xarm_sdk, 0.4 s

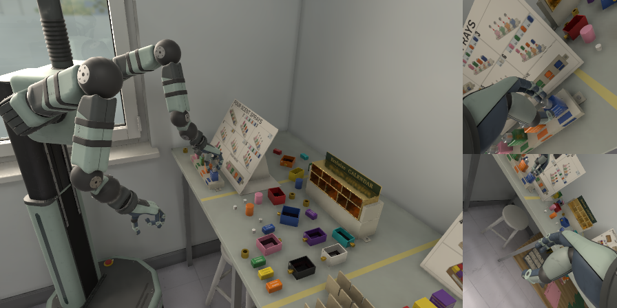R 383 -241 100, 0 0 -100, 74 68 -1, 48, tips 13 9 105, 20 69 105, 6 70 105, -8 33 55. L 498 170 81, 0 -1 -100, -80 -60 0, 28, tips 13 -19 104, 20 -59 106, 5 -59 105, -9 -34 55. Base. Camera 710 -904 708, -11 88 -46, 99 14 2
right.set_servo_cartesian([383.5, -240.6, 99.6, -179.7, 0.1, 132.5])
right.set_gripper_position(505)
right.move_thumb(12.9, 8.8, 104.6)
right.move_index(20.4, 69.0, 105.4)
right.move_middle(5.8, 69.7, 105.5)
right.move_ring(-8.4, 33.5, 55.1)
left.set_servo_cartesian([498.4, 170.4, 80.6, 180.0, -0.4, -53.0])
left.set_gripper_position(290)
left.move_thumb(12.6, -19.1, 104.4)
left.move_index(20.3, -59.3, 105.6)
left.move_middle(5.3, -59.0, 104.9)
left.move_ring(-8.8, -33.5, 55.3)
base.move(0.0, 0.0, 0.0)

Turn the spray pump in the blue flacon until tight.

right.set_servo_cartesian([383.5, -240.1, 100.0, -179.7, 0.1, 132.5])
right.set_gripper_position(510)
right.move_thumb(13.0, 8.9, 104.6)
right.move_index(20.3, 68.4, 105.4)
right.move_middle(5.8, 69.8, 105.5)
right.move_ring(-8.4, 33.6, 54.9)
left.set_servo_cartesian([498.5, 170.6, 80.4, 180.2, 0.2, -44.7])
left.set_gripper_position(291)
left.move_thumb(12.3, -18.9, 104.3)
left.move_index(19.5, -59.3, 105.6)
left.move_middle(5.2, -58.5, 104.9)
left.move_ring(-8.8, -33.5, 55.4)
base.move(0.0, 0.2, 0.0)
